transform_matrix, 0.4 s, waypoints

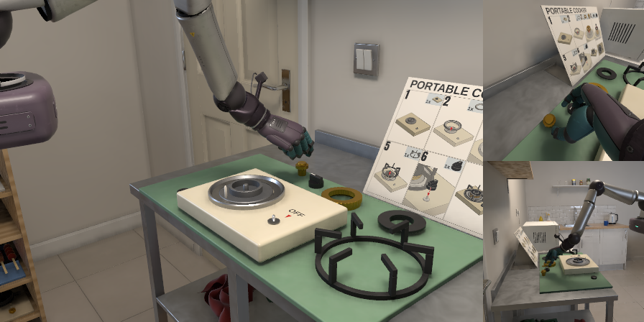R 719 92 949, 49 29 -82, 51 -86 0, 30, tips 15 13 124, 15 73 125, 6 44 73, -10 40 65, -21 39 58. Base. Camera 81 -839 1337, 43 84 -34, 88 -47 -5
matrix: 0.709 0.509 0.488 0.719 0.420 -0.861 0.288 0.092 0.567 0.001 -0.824 0.949; gripper: 0.030; thumb: 0.015 0.013 0.124; index: 0.015 0.073 0.125; middle: 0.006 0.044 0.073; ring: -0.010 0.040 0.065; little: -0.021 0.039 0.058
base: 0.000 0.000 0.000

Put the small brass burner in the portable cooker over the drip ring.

matrix: 0.698 0.493 0.520 0.741 0.394 -0.870 0.295 0.109 0.598 -0.001 -0.802 0.914; gripper: 0.031; thumb: 0.015 0.015 0.124; index: 0.015 0.078 0.126; middle: 0.006 0.044 0.074; ring: -0.010 0.040 0.066; little: -0.021 0.039 0.060
